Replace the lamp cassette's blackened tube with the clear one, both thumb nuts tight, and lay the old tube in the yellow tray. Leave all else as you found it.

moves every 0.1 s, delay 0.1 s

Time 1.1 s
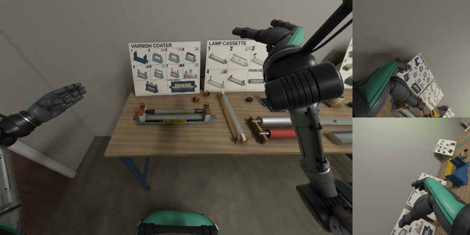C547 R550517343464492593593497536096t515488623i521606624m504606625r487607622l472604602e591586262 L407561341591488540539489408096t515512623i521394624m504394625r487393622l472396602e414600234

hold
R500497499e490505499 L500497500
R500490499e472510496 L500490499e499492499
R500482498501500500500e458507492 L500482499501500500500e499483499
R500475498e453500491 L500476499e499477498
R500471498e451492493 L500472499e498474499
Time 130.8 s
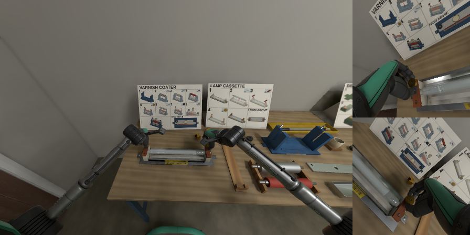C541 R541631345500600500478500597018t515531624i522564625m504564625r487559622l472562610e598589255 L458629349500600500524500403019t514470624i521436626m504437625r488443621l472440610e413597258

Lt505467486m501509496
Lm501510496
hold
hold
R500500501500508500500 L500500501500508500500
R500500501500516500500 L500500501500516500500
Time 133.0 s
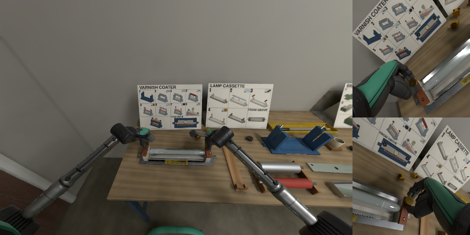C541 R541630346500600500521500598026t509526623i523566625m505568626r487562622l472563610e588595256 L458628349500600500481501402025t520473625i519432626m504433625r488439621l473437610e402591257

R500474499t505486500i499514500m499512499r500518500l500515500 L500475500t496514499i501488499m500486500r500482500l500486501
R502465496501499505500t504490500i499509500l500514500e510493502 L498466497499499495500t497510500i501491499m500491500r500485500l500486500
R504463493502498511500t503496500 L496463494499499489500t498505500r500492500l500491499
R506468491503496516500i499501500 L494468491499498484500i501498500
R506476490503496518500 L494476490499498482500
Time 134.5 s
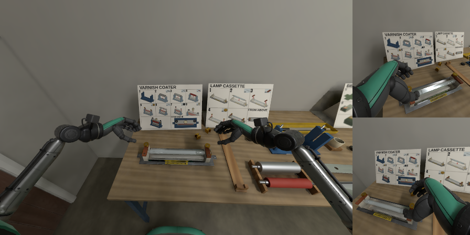C541 R545598334431572508506494600050t515514624i521579625m504580625r487580622l472581610e603590230 L454596338569572502495508400050t515485624i521420625m504421625r488420622l473418609e394589236

R504491495502498511500 L497491494500498489500
R503494495502498509500 L498493496499499491500
R501496497 L498496498
hold
L500500500
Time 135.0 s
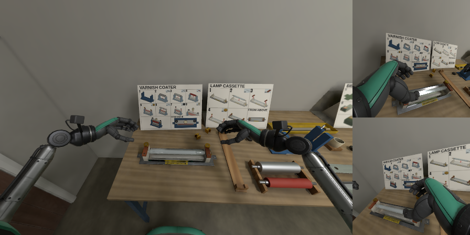C541 R546594332421561508503492600050t515514624i521579625m504580625r487580622l472581610e601591225 L453592336580560504498508400050t515485624i521420625m504421625r488420622l473418609e397591231

L500500500500500500500
hold
R500500500
hold
hold
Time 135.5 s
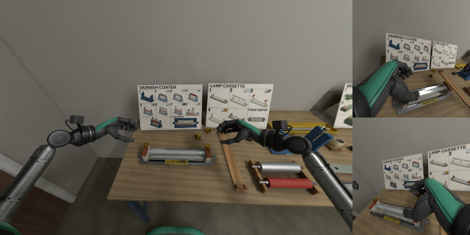C541 R546594332421561508503492600050t515514624i521579625m504580625r487580622l472581610e602591225 L453592336580560504498508400050t515485624i521420625m504421625r488420622l473418609e397591230

hold
hold
hold
hold
hold
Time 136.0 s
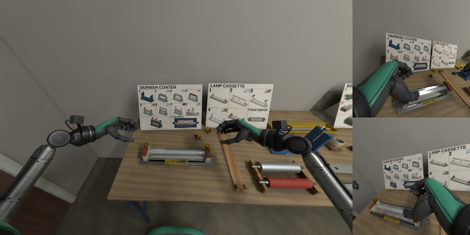C541 R546594332421561508503492600050t515514624i521579625m504580625r487580622l472581610e602591225 L453592336580560503498508400050t515485624i521420625m504421625r488420622l473418609e397591230

done
